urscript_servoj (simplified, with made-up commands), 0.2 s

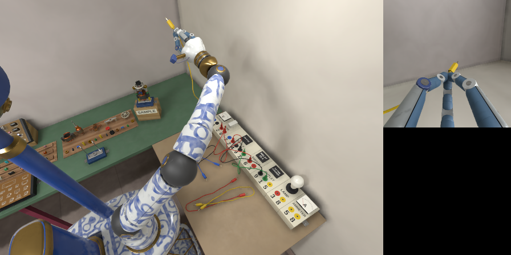R joints 22 40 74 69 65 53 -56, 505 386 729, -10 96 25, 61 -14 78, 0, tips 0 -6 148, 4 4 148, -7 5 149. Torso joints 587. Base. Camera 233 -305 1052, 24 60 -76, 88 -47 -10
servoj([0.3910, 0.6961, 1.2991, 1.1967, 1.1303, 0.9302, -0.9739])
rq_move(255)
set_thumb([0.000, -0.006, 0.148])
set_index([0.004, 0.004, 0.148])
set_middle([-0.007, 0.005, 0.149])
set_torso([0.587])
set_base([0.000, 0.000, 0.0000])

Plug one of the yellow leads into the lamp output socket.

servoj([0.3855, 0.6934, 1.2981, 1.1848, 1.1301, 0.9290, -0.9646])
rq_move(250)
set_thumb([0.000, 0.007, 0.142])
set_index([-0.010, -0.006, 0.139])
set_middle([0.008, -0.005, 0.139])
set_base([0.000, 0.000, 0.0001])
